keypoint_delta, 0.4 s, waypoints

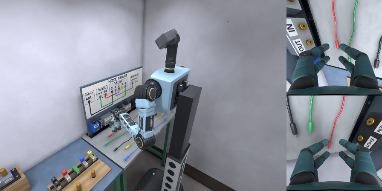R 99 780 1346, -26 90 36, -85 -39 34, 24, tips 19 -20 131, 19 20 131, -19 20 131, -19 -20 131. L -217 787 931, -34 89 31, 59 45 -67, 24, tips 19 20 131, 19 -20 131, -19 -20 131, -19 20 131. Base. Camera 892, 2 45 89, 100 -4 0

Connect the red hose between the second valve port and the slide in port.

R491540586525512431525527458t500500501i500501500m500501500r500499500 L457530540559511470535530468t500500500i500500500m500500500r500500500 B500500500
